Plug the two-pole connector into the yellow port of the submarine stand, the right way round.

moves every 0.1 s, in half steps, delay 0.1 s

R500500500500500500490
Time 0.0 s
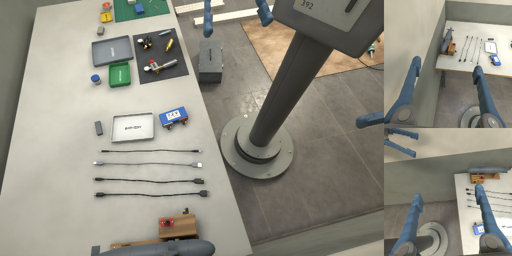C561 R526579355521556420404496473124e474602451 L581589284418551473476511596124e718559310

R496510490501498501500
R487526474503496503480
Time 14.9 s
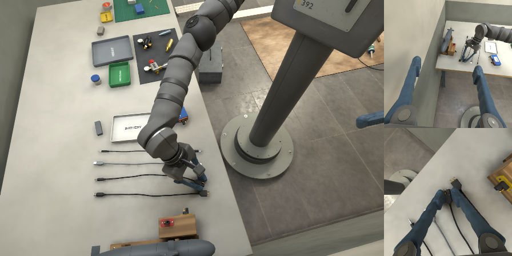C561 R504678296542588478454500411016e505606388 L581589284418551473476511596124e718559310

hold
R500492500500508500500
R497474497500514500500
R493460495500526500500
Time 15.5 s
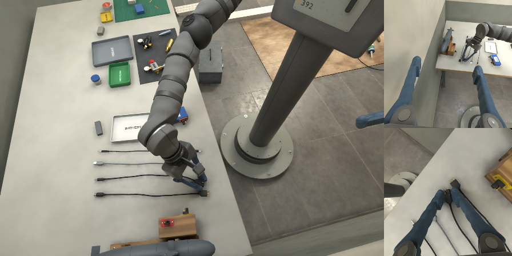C561 R504675296539589475446500416016e500607393 L581589284418551473476511596124e718559310

R484468488499544499500
R482476484499546499500e483516529
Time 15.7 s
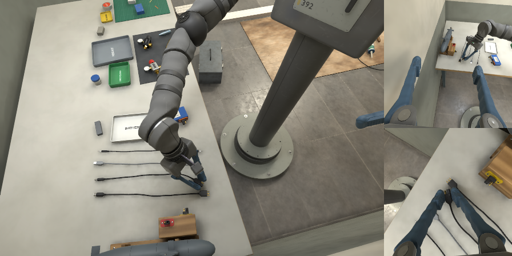C561 R502671295536589470436500423016e497607396 L581589284418551473476511596124e718559310

R481482482499546499500e489518524
R480486481500546500500
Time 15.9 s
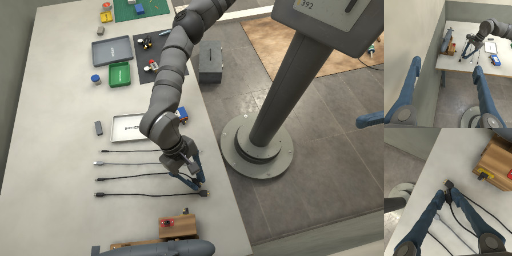C561 R501669293531588465425500434016e496609398 L581589284418551473476511596124e718559310

R478490479500546500500
R477494478500546500500
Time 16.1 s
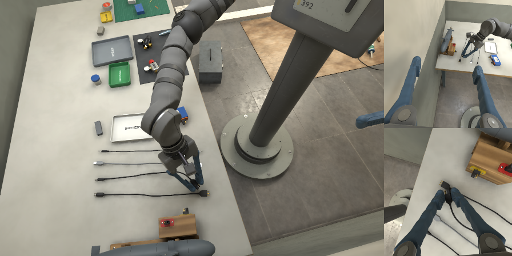C561 R499668292527588462419500442016e496610399 L581589284418551473476511596124e718559310

R476498476499546501500
R476500473499546501500
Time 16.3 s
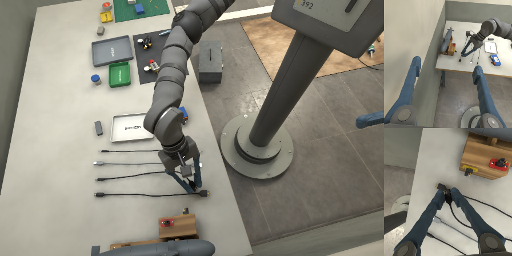C561 R497668290521588458410500456016e496610400 L581589284418551473476511596124e718559310

R476504471499546501500
R477506469499546501500
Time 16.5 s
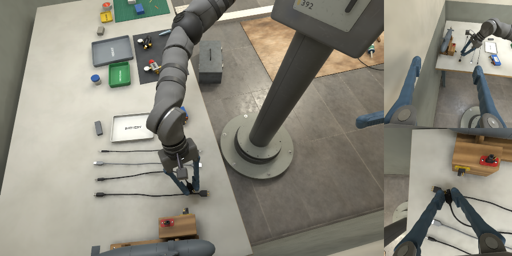C561 R495668288515588456405500468016e496611399 L581589284418551473476511596124e718559310

R477506466499544501500
R482506468500538500500
